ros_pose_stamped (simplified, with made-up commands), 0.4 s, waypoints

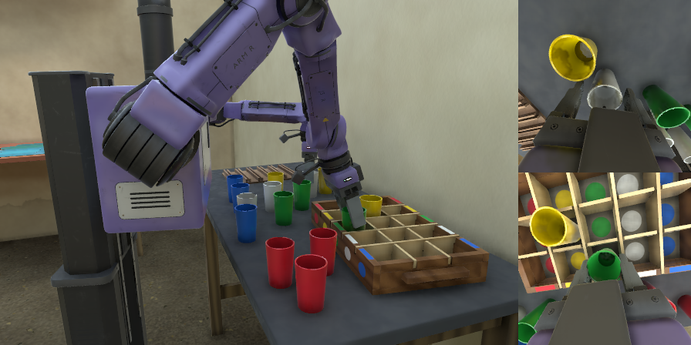R 450 7 82, 33 3 -94, 8 -100 0, 52. L 440 419 70, 0 0 -100, -26 -97 0, 74. Base. Camera 183 -761 384, 7 97 -24, 100 -8 -3
right_pose: {position: {x: 0.4498, y: 0.0069, z: 0.0820}, orientation: {x: -0.985, y: -0.041, z: -0.166, w: 0.009}}
right_gripper: {position: 0.0522}
left_pose: {position: {x: 0.4404, y: 0.4189, z: 0.0699}, orientation: {x: -0.991, y: 0.131, z: 0.001, w: 0.001}}
left_gripper: {position: 0.0745}
base: {forward: 0.0000, left: 0.0000, turn_left: 0.000}

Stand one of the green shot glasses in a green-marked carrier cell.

right_pose: {position: {x: 0.4499, y: 0.0072, z: 0.0813}, orientation: {x: -0.985, y: -0.041, z: -0.166, w: 0.009}}
right_gripper: {position: 0.0702}
left_pose: {position: {x: 0.4405, y: 0.4186, z: 0.0701}, orientation: {x: -0.991, y: 0.131, z: 0.001, w: 0.001}}
base: {forward: -0.0002, left: 0.0000, turn_left: 0.000}
